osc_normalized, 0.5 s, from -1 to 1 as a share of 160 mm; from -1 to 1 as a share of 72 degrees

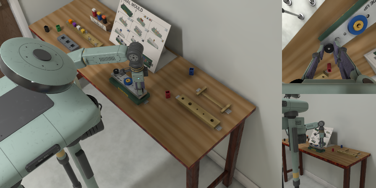R 578 90 79, 0 0 -100, 65 76 0, 27. Base. Camera -108 -880 1437, 37 53 -76, 75 -66 -9

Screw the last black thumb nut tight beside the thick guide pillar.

[0.000, 0.000, 0.000, 0.000, 0.000, 0.147, 0.37, 0.000, 0.000, 0.000]
